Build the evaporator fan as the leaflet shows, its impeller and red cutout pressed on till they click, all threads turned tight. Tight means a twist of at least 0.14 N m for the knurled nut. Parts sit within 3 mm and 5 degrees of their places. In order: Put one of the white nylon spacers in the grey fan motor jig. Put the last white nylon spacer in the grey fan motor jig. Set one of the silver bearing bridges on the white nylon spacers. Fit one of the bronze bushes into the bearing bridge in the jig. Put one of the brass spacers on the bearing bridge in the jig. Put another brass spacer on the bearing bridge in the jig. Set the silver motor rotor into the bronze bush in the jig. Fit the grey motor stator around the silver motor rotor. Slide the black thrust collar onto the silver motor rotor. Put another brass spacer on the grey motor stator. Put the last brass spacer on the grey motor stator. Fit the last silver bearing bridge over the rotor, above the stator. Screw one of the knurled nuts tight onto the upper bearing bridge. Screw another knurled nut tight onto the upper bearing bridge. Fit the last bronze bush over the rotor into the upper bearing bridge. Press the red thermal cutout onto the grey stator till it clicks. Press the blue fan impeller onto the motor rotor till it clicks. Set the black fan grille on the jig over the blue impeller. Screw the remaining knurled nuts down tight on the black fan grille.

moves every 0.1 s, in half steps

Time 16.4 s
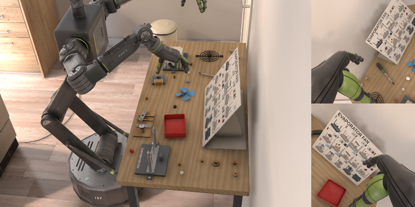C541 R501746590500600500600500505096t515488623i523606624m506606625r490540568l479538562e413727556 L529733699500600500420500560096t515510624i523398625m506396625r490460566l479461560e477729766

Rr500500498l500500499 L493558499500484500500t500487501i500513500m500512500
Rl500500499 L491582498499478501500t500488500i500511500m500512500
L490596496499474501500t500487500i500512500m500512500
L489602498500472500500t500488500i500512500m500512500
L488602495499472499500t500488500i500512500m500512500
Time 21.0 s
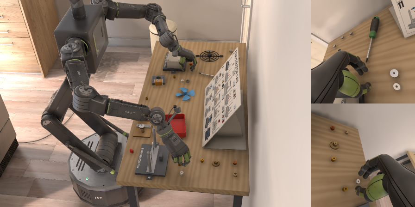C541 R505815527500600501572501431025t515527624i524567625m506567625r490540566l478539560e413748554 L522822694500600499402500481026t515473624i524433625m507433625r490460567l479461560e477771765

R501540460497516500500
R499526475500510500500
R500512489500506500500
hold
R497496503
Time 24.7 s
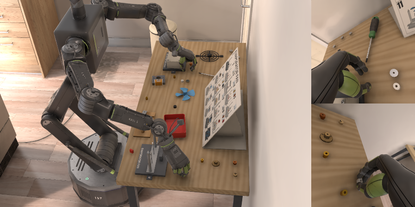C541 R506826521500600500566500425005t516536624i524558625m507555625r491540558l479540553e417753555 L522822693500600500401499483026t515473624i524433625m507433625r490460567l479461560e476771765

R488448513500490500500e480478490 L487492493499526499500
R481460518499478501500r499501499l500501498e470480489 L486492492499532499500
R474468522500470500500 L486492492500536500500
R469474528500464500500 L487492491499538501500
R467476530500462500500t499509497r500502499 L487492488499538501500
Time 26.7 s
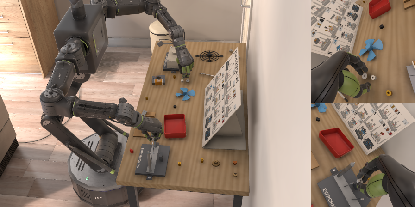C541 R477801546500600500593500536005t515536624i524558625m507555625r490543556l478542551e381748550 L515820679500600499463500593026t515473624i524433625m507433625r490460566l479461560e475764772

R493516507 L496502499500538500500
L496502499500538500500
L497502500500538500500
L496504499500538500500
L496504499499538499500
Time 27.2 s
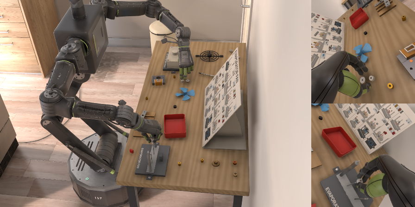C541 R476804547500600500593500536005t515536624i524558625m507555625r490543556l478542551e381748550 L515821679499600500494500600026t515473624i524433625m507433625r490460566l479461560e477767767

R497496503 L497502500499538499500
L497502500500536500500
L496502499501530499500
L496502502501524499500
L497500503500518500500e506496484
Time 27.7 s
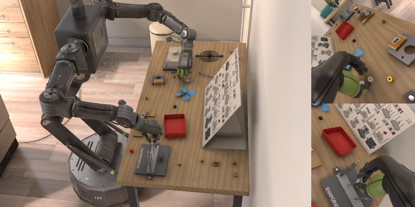C541 R476804547500600500593500536005t515536624i524558625m507555625r490543556l478542551e381748550 L514822678500600500528500596026t515473624i524433625m507433625r490460566l479461560e479769761

hold
L499498501
hold
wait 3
L497500503
hold
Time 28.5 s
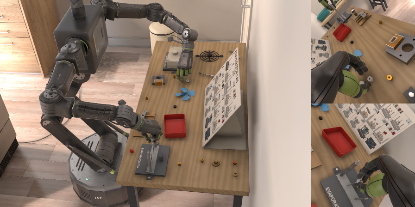C541 R476804547500600500593500536005t515536624i524558625m507555625r490543556l478542551e381748550 L514822678499600500531501595026t515473624i524433625m507433625r490460566l479461560e479768760

hold
Rt501509498
L499498501
hold
R500504503500498500500
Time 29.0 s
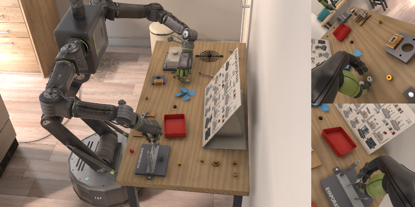C541 R476804547500600500593500536005t516536625i524557625m507555625r490543556l478542551e381748550 L514822678499600500531501595026t515473624i524433625m507433625r490460566l479461560e479768760

R501508501
R501506501
R499500501
hold
hold
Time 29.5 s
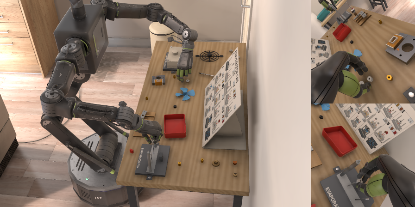C541 R477805547500600500593500537005t516536625i524557625m507555625r490543556l478542551e382748550 L514822678499600500531501595026t515473624i524433625m507433625r490460566l479461560e479768760

R497498503
R499500501
R499502501
R499502501
R497502503
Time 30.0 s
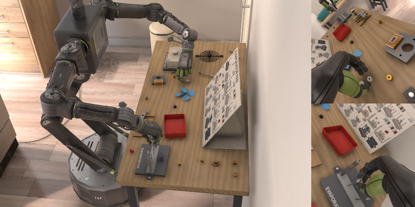C541 R477806547500600500593500537005t516536625i524557625m507555625r490543556l478542551e382748550 L514822678499600500531501595026t515473624i524433625m507433625r490460566l479461560e479768760

R497502503t499509497m499496498
hold
hold
hold
R499508501
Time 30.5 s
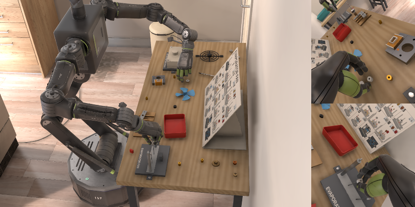C541 R477807547500600500593500537005t515536624i524557625m506555625r490543556l478542551e382748550 L514822678499600500531501595026t515473624i524433625m507433625r490460566l479461560e479768760

R499520501
R499534501
R499544501
R499548501497500500500
R499546501
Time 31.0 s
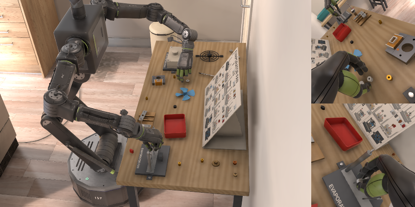C541 R477818547500600499593501537005t515536624i524557625m506555625r490543556l478542551e384749550 L514822678499600500531501595026t515473624i524433625m507433625r490460566l479461560e479768760

R499536501
R499524501
R497516503
R499510501t500505498i499497499m500498499
Rt500502500i500499500m500499500
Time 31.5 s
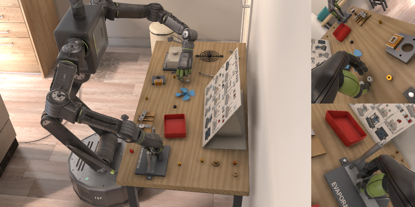C541 R477824547500600499593501537005t515536624i524558625m506555625r490543556l478542551e386750550 L514822678499600500531501595026t515473624i524433625m507433625r490460566l479461560e479768760

Rt500499500i500501500m500501500
Rt500497500i500503500m500503500
Rt500495500i500505500m500505500
Rt500492500i500509500m500510500r500498504l500499504
Rt500495500i500507500m500508500r500499503l500499503
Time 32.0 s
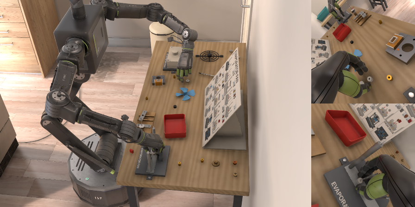C541 R477824547500600499593501537019t515529625i524565625m506563625r490542558l478541552e386750550 L514822678499600500531501595026t515473624i524433625m507433625r490460566l479461560e479768760

Ri500506500r500498507l501498506
Ri500502500r500499504l500500503
Ri500499500r500500504l500500503
R497498503r500500502l500500502
Rr500500502
Rr500500502
Rr500500502l501500501
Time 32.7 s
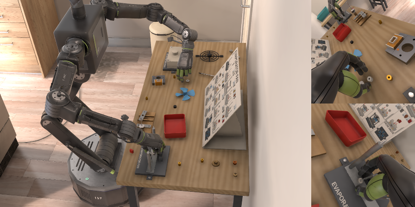C541 R477824547500600499593500537023t515528625i524567625m506566625r490541565l478540558e386750550 L514822678499600500531501595026t515473624i524433625m507433625r490460566l479461560e479768760

Rr500499501
Rr500499501 L499500501
Rl500499501 L497512503
L497524503500502500500
L497524503
L499516501
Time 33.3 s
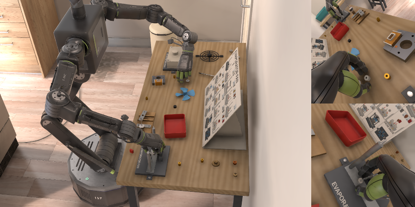C541 R477824547500600499593500537023t515528625i524566625m506566625r490540566l479539560e386750550 L514826678499600500532501595026t515473624i524433625m507433625r490460566l479461560e479770759

Ri499499500 L499506501
hold
Lt500495500i500505500m500505500
hold
Lt500495500i500505500m500505500
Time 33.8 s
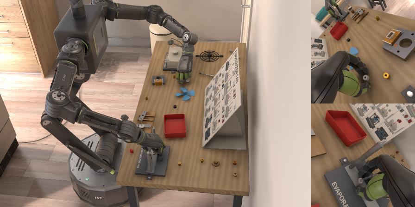C541 R477824547500600499593500537023t515528625i523566625m506566625r490540566l479539560e386750550 L514827678499600500532500595019t515470625i524436625m507436625r490460566l479461560e479771759

Lt500495500i500505500m500505500
Ri501500500 Lt500495500i500505500m500505500
Lt500495500i500505500m500506500
Lt500495500i500505500m500506500
Lt500500499i500502500m500503500
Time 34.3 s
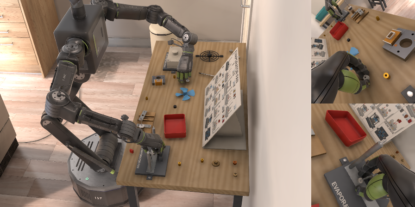C541 R477824547500600499593500537023t515528625i524566625m506566625r490540566l479539560e386750550 L514827678499600500532501595007t515465625i524442626m507443626r490460566l479461560e479771759

Ri500501500 Lt500495498i499502499m500502498
Lt501490496i499503498m499503497r500500498l500499498
Lt501488496i499504498r500500497l501500497
Ri500501500 Lt501489497m500504498r500500497l501499497
Lt501491498r500500497l501499497
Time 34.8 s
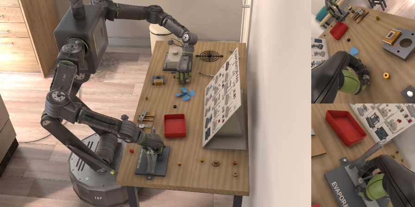C541 R477824547500600499593501537023t515528625i524566625m506566625r490540566l479539560e386750550 L514827678499600500532500595005t515463624i524442625m506444625r490460563l479461557e479771759

Li499506498r500500497
Lr500500497l500500498
R500492503 L497496503r500500497l500500498
R500472503i500501500 L497476503
R499448501i500499500 L496454504499498499500t501491497r500499497l500499498
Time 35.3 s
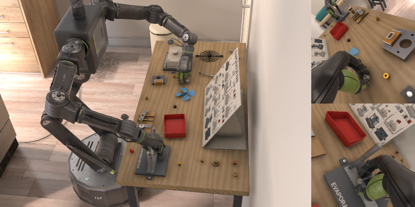C541 R477822547500600499593501537023t515528625i524567625m506566625r490540566l479539560e385750550 L514826678499600500532500595005t515463624i524443625m507444625r490460559l479460553e479770759

R497430503 L493452507499490499500
R497420503t500494500i500505500m500506500 L489466512500480500500
R499416501500498500500t500482500i500518500m500518500 L489476515500472500500r499499499l500499499e492480536
R499416501500494500500t500471500i500529500m500529500 L489480515500466500500
R496408504500488500500 L486482515500464500500
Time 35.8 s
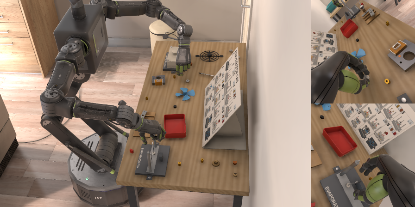C541 R477802547500600499592500539056t515512625i524583626m506583626r490540566l479539560e382748550 L512817681500600500512500599005t515463624i524443625m507444625r490459557l478458551e477765768

R491408516501480501500 L484484518500464500500r500498499
R479444546503476503500 L484484518500464500500
R469490578504478504500 L484484518499464501500
R463522591507480504500 L482484516499464501500
R462532595507482504500 L484484518500462500500
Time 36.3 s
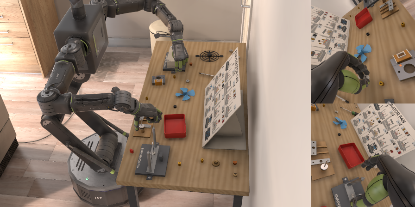C541 R471792561498600502583501556083t515498625i524596625m506596625r490540566l479539560e379747550 L508813685500600500479500598005t515463624i524443625m507444625r490457556l478458551e473761778

R466532596506486503500 L485482516500462500500e488478525
R470526598503488503500 L485482516500464500500
R473518592501492501500 L484484518500464500500
R477510584501494501500 L485486519500462500500
R482504567 L485484516499464501500
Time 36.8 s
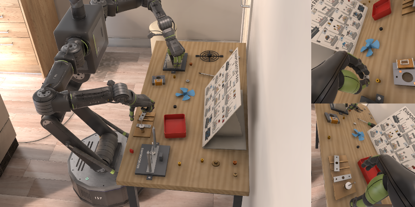C541 R463799585495600504577501564083t515498625i524596625m506596625r490540566l479539560e375748551 L504809689500600500447500585005t515463624i524443625m507444625r490457556l478458551e469758784

R489502547501498499500 L485484516499464501500
R494500524 L485484516500466500500
L486486515500470500500
R499498501 L491490510500476500500
L493492507500484500500
